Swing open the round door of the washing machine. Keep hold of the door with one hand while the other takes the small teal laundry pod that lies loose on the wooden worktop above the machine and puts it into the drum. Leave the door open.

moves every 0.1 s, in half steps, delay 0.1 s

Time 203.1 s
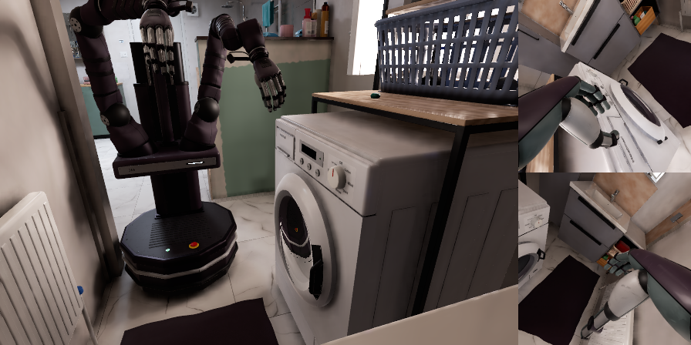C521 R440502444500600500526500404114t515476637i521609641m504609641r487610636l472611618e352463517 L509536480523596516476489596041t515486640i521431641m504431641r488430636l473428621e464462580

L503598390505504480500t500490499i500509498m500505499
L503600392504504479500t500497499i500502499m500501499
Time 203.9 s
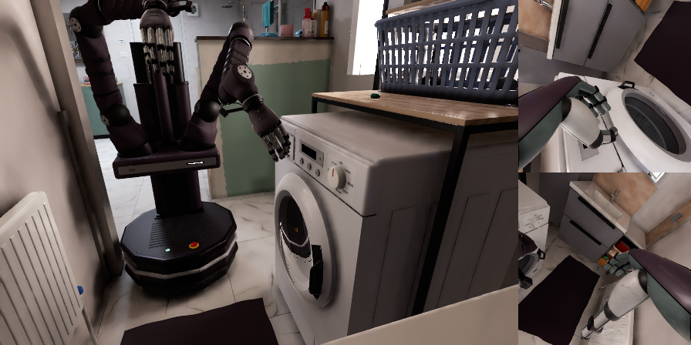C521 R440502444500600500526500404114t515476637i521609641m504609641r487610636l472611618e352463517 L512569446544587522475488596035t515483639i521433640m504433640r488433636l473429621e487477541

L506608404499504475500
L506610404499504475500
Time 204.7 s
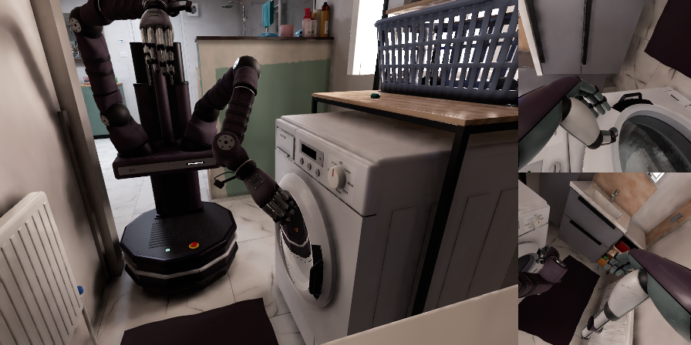C521 R440502444500600500526500404114t515476637i521609641m504609641r487610636l472611618e352463517 L515603417564573521476493597035t515483639i521433640m504433641r488433636l473429621e490507508

L511614416497506472500
L510608421498506473500
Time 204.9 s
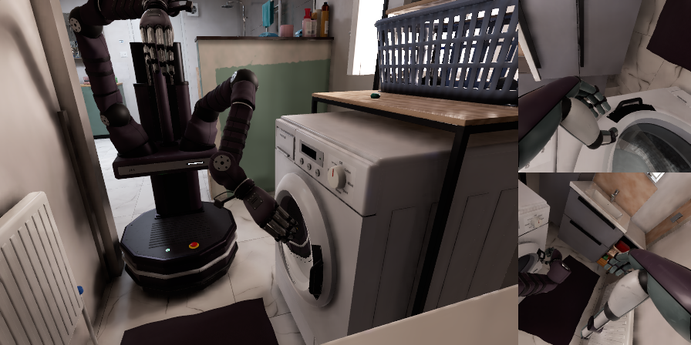C521 R440502444500600500526500404114t515476637i521609641m504609641r487610636l472611618e352463517 L516612410570569521476495597035t515483639i521433640m504433641r488433636l473429621e487518500

L508594431498506476500
L507578443497504480500
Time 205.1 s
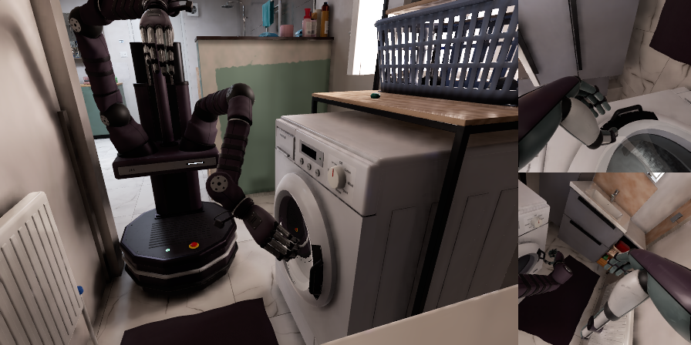C521 R440502444500600500526500404114t515476637i521609641m504609641r487610636l472611618e352463517 L517621403575564519477497597035t515483639i521433640m504433641r488433636l473429621e483529494

L505548463497504486500
hold
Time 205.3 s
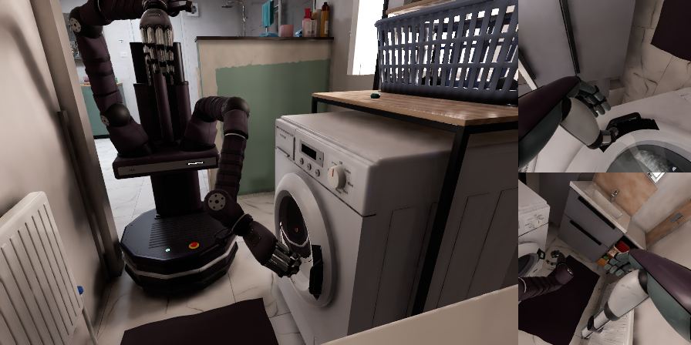C521 R440502444500600500526500404114t515476637i521609641m504609641r487610636l472611618e352463517 L518628398578559519478498598035t515483639i521433640m504433641r488433636l473429621e479540490

hold
hold
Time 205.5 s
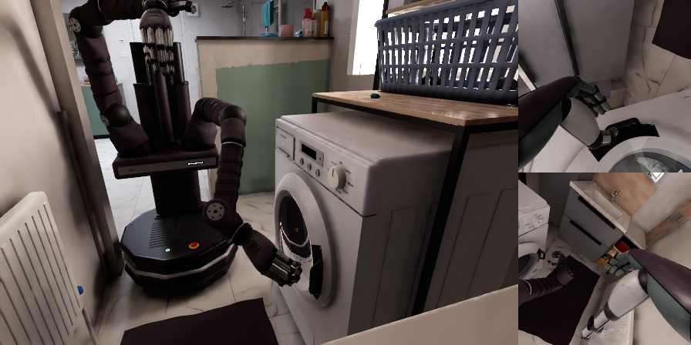C521 R440502444500600500526500404114t515476637i521609641m504609641r487610636l472611618e352463517 L518631396580557518479499598035t515483639i521433640m504433641r488433636l473429621e476544489

hold
hold
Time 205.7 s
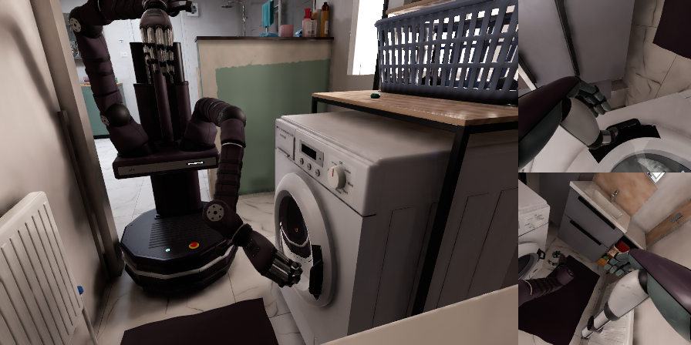C521 R440502445500600500527500404114t515476637i521609641m504609641r487610636l472611618e352463517 L518631396581557517479500598035t515483639i521433640m504433641r488433636l473429621e476545489

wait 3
L500494500
hold
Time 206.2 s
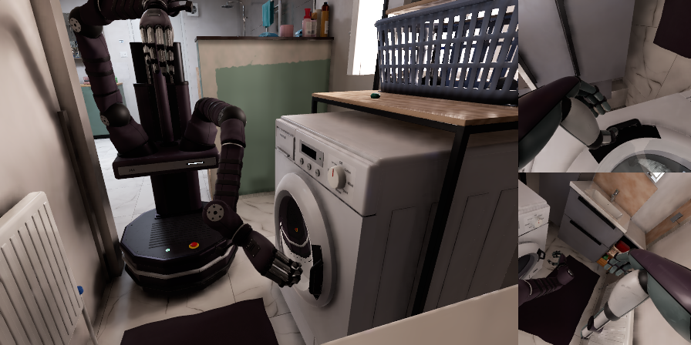C521 R440502444500600500526500404114t515476637i521609641m504609641r487610636l472611618e352463517 L519631396581557517479500598035t515483639i521433640m504433641r488433636l473429621e476545489

hold
hold
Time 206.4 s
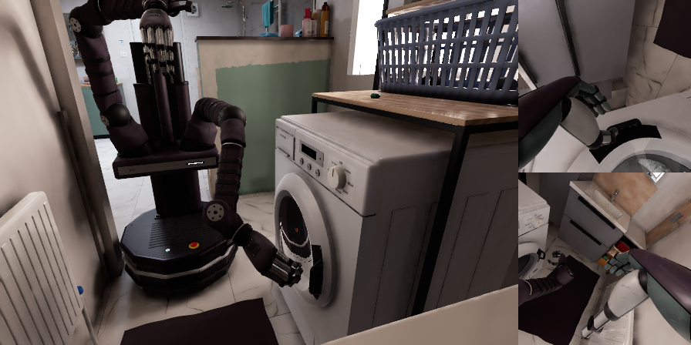C521 R440502444500600500527500404114t515476637i521609641m504609641r487610636l472611618e352463517 L519631395581557517479500598035t515483639i521433640m504433641r488433636l473429621e476544489

L499498501
hold
L506508506500498497500
L517526508501498490500
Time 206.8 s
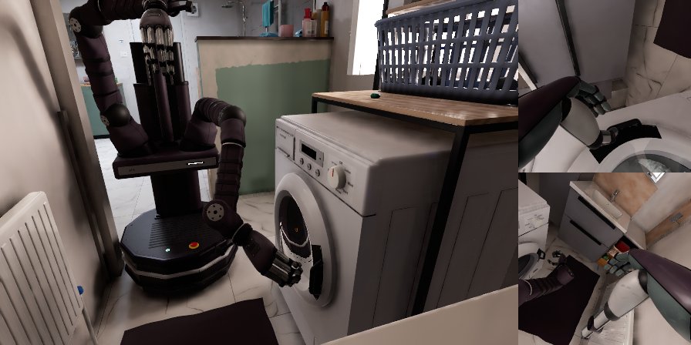C521 R440502444500600500527500404114t515476637i521609641m504609641r487610636l472611618e352463517 L519631395581557517479500598035t515483639i521433640m504433641r488433636l473429621e476544489

L533544512503496486500
L547554515504496484500
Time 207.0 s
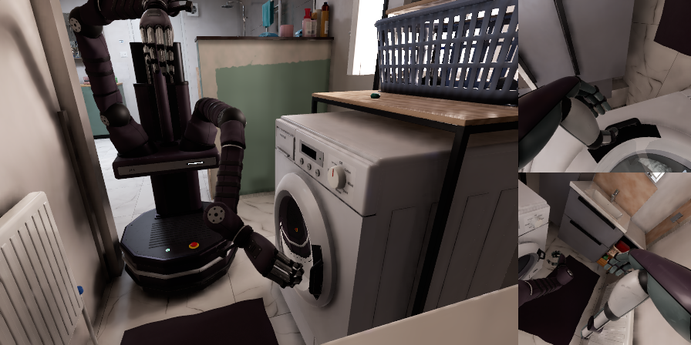C521 R440502444500600500527500404114t515476637i521609641m504609641r487610636l472611618e352463517 L521634396582554518478500598035t515483639i521433640m504433641r488433636l473429621e475549489

L554552516504496487500
L553546517501498490500
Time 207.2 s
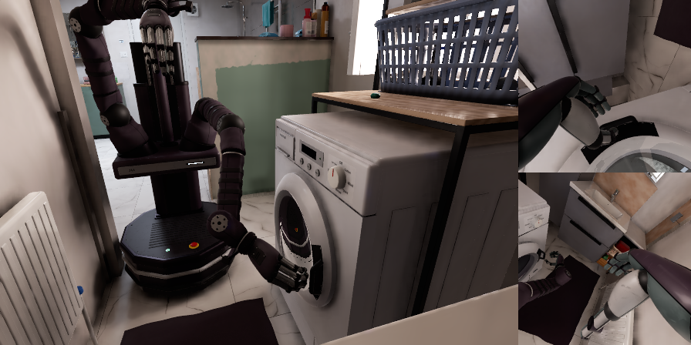C521 R440502444500600500526500404114t515476637i521609641m504609641r487610636l472611618e352463517 L525639397584550520477500597035t515483639i521433640m504433641r488433636l473429621e475554489

L546536513t500495500i500504500m500505500r500505500l500505500
L537526511500500497500
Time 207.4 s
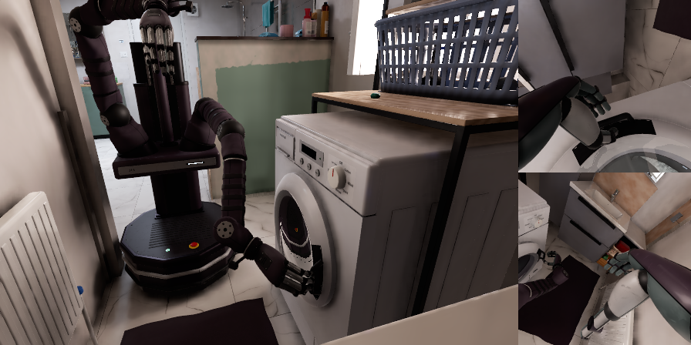C521 R440502444500600500526500404114t515476637i521609641m504609641r487610636l472611618e352463517 L529641398585549521476500597035t515483639i521433640m504433641r488433636l473430621e475557489

L526516508500500497500i500505500m500505500r500505500l500505500
Lt500497500i500505500m500505500r500505500l500505500
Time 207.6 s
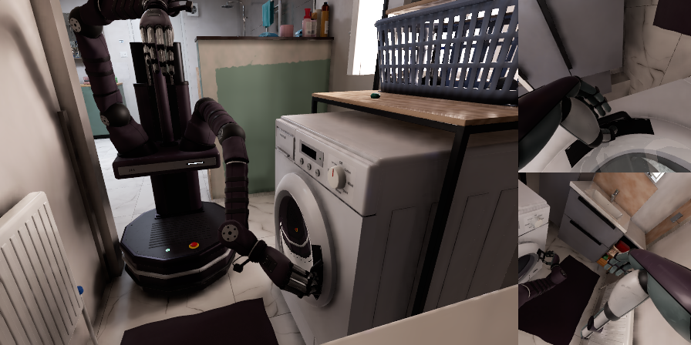C521 R440502444500600500526500404114t515476637i521609641m504609641r487610636l472611618e352463517 L532644399585548521476500597027t515479639i521436640m504437641r488437636l473434621e475560489

Lt500497500m500505500r500505500l500505500
Lt500497500i500505500m500505500r500505500l500505500
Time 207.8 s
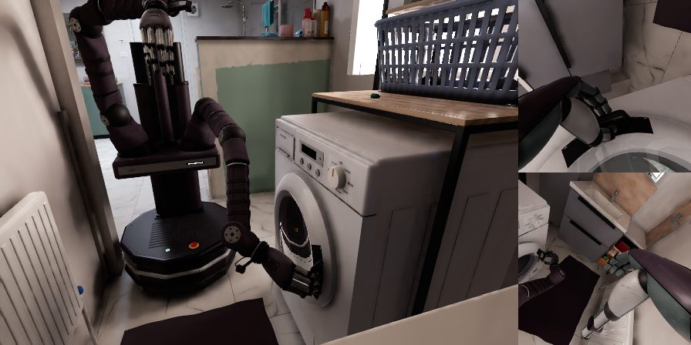C521 R440502444500600500526500404114t515476637i521609641m504609641r487610636l472611618e352463517 L533644399586547521476500597023t515478639i521439641m504440641r488440636l473437621e475561490

Lt500497501i500499500m500505500r500505500l500505500
Lt500497501i500499500m500500499r500505500l500505500
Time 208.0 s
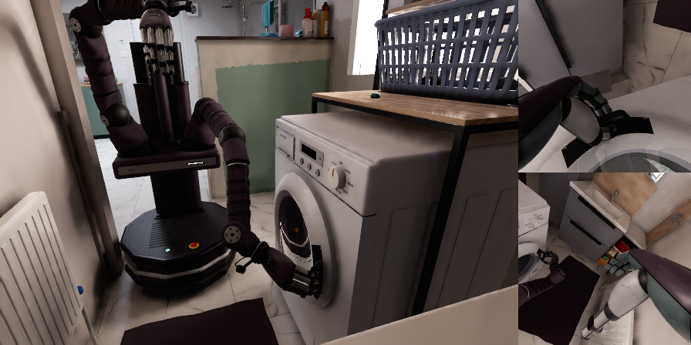C521 R440502444500600500526500404114t515476637i521609641m504609641r487610636l472611618e352463517 L533644399586547521476500597019t515475639i521440641m504442641r488444636l473441621e475562490

Lt500496500m500499499r500505500l500505500
Lt500494500r500506500l500500499
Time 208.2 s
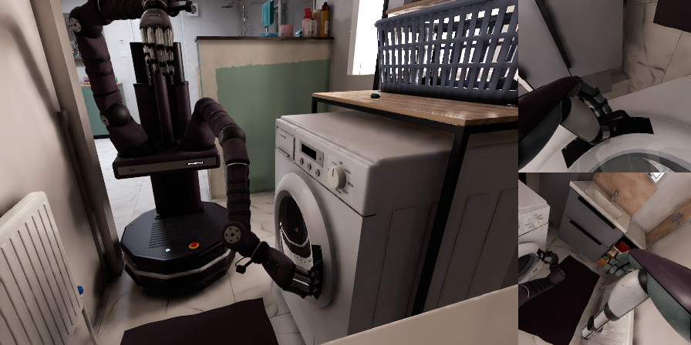C521 R440502444500600500526500404114t515476637i521609641m504609641r487610636l472611618e352463517 L533644399586547521476500597018t516473640i521439641m504442641r487446636l473442621e475562490

Lt499494500r500500499l500499499
Lt499495500
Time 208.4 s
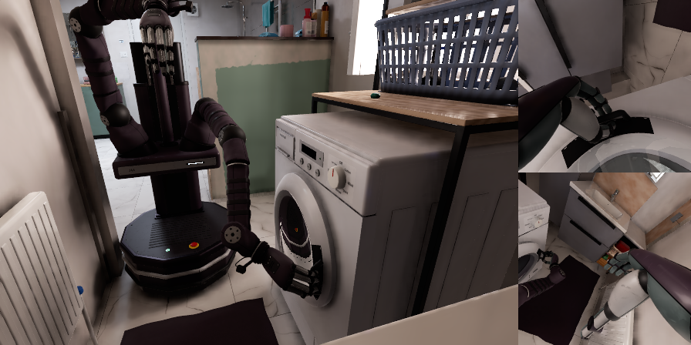C521 R440502444500600500526500404114t515476637i521609641m504609641r487610636l472611618e352463517 L533644399586547521476500597015t516470640i521439641m504441640r487448637l473442621e475562490

Lt500495500r500498499
Lt500495500
